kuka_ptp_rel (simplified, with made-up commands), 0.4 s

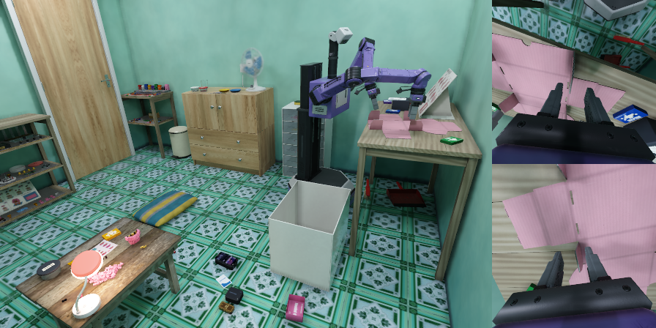R joints 122 20 53 66 -19 -104 47, 599 -166 509, -5 -2 -100, -33 94 0, 42. L joints 162 9 56 126 -35 -59 120, 360 4 502, 34 1 -94, -31 94 -10, 42. Torso joints 548. Base. Camera 870 -1907 950, -60 69 -40, 77 64 -7

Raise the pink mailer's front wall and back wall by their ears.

R: PTP_REL {A1 -8.08, A2 -10.95, A3 0.68, A4 -23.46, A5 6.03, A6 -10.90, A7 -2.89}
L: PTP_REL {A1 -0.52, A2 -3.90, A3 3.49, A4 -1.09, A5 -2.89, A6 -7.06, A7 8.62}
SET_torso({t1 0.9})
